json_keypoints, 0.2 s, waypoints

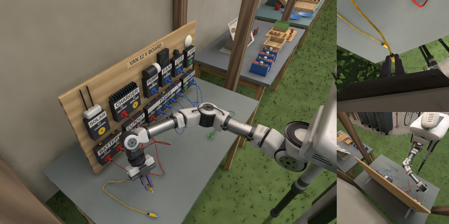R 655 363 127, -48 13 -87, -27 -96 1, 11. Base. Camera 328 646 946, 45 -58 -68, -80 -60 -1
{"arm": {"points": [712.5, 347.3, 231.3, 659.7, 377.9, 126.8, 651.2, 347.8, 126.9]}, "base": [0.0, 0.0, 0.000]}

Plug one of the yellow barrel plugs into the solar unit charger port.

{"arm": {"points": [719.2, 333.3, 257.0, 672.7, 371.7, 152.8, 662.6, 354.5, 152.9]}}
